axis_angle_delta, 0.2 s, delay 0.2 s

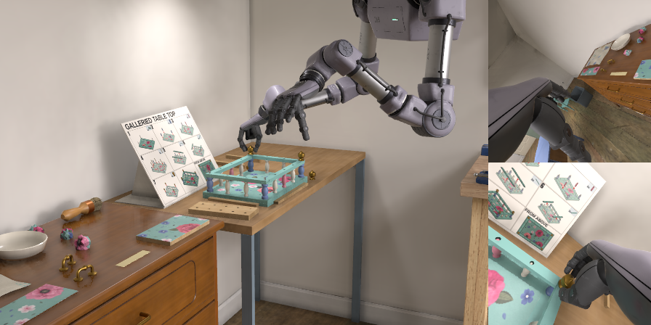R 378 -497 111, -1 -2 -100, 78 -63 0, 27, tips 15 26 124, 22 68 125, 5 68 125, -11 41 63, -27 38 58. L 465 288 315, 12 33 -94, -88 -40 -26, 96, tips 15 12 123, 26 -105 124, 5 -106 125, -16 -106 122, -40 -102 103. Base. Camera 910 1766 604, -21 -95 -23, -98 22 -1

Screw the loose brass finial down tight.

right position: 0.0 -0.1 0.1; rotation: 0.02 0.01 1.00 45.9; gripper: 2.7; thumb: 0.0 0.0 0.0; index: 0.0 -0.1 0.0; middle: 0.0 -0.1 0.0; ring: 0.0 -0.1 0.3; little: 0.0 0.0 0.1
left position: 0.0 0.0 0.0; rotation: 0.87 -0.49 0.06 0.1
base: 0.0 0.0 0.0
